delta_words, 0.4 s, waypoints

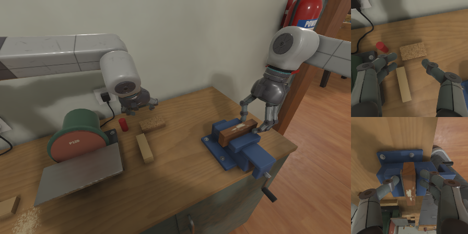R 220 348 374, -23 97 -10, 40 0 -92, 43, tips 0 -31 145, 12 30 146, -12 30 146. L -151 328 463, -7 82 57, 99 -1 14, 52, tips 0 35 145, 12 -34 146, -12 -34 146. Camera 480, -5 63 77, 100 8 0

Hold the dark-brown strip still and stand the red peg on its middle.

R right 0 open 1t500500500i500500500m500500500 L left 96 down 16 away 43 tipaway 4 ccw 25 tipleft 2t500500500i500500500m500499500
